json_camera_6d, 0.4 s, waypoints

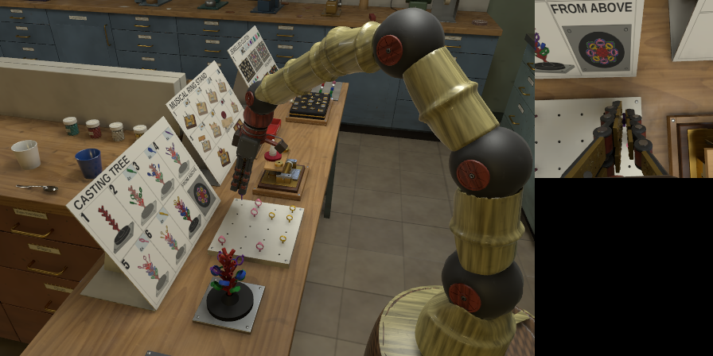R -77 21 1179, -24 78 58, 23 -54 81, 4. Base. Camera 1594, 0 -84 -55
{"arm": {"position": [-0.077, 0.021, 1.179], "rotation": [-0.944, -0.325, 0.051, 0.228, -0.536, 0.813], "gripper": 0.004}, "base": [0.000, 0.000, 0.000]}

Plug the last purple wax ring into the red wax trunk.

{"arm": {"position": [-0.049, 0.038, 1.027], "rotation": [-0.942, -0.249, -0.225, 0.006, -0.684, 0.729], "gripper": 0.000}, "base": [0.000, 0.000, 0.000]}
